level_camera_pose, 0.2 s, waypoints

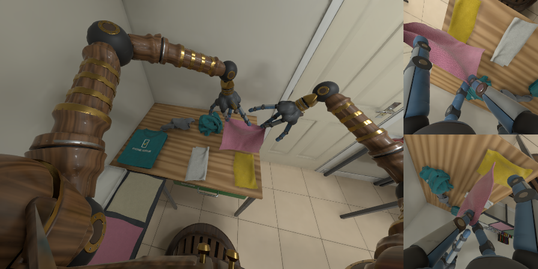R 355 540 535, -54 83 15, -47 -15 -87, 0, tips 0 -4 181, 115 0 177, -7 12 182, -116 0 177. L 152 540 590, 15 99 3, -50 10 -86, 0, tips 0 4 181, 126 0 173, -1 -14 183, -115 0 177. Base. Head 11 49. Camera 1673, 0 76 65, 100 0 0
R589635384446583515453485413000t500500500i500500500m500500500r500500500 L538635398515599503450510414000t500500500i500500500m500500500r500500500 B500500500 E500500

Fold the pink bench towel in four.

R587636379450584520444485419000t500514493i501500500m508478487 L539636398513599501441509420000t500485492i501500499m501524486r499500500
